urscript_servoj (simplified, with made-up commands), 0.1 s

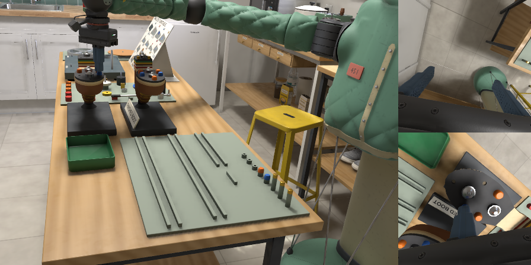R joints 99 52 -91 86 -86 96 -6, 868 -404 1007, 0 0 -100, 64 -77 0, 0. L joints 4 110 11 113 115 -95 26, 564 563 1156, 0 0 -100, 0 -100 0, 110. Torso joints 564. Base. Camera 1142 788 1306, -44 -81 -39, -89 45 7
right: servoj([1.7194, 0.9159, -1.5902, 1.4978, -1.4925, 1.6675, -0.1119])
right: rq_move(255)
left: servoj([0.0704, 1.9250, 0.1908, 1.9802, 1.9990, -1.6538, 0.4495])
left: rq_move(0)
set_torso([0.564])
set_base([0.000, 0.000, 0.0000])

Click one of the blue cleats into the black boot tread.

right: servoj([1.7063, 0.9183, -1.5932, 1.4999, -1.4987, 1.6549, -0.1127])
left: servoj([0.0651, 1.9281, 0.1935, 1.9789, 2.0004, -1.6515, 0.4492])
set_base([0.000, 0.000, 0.0001])
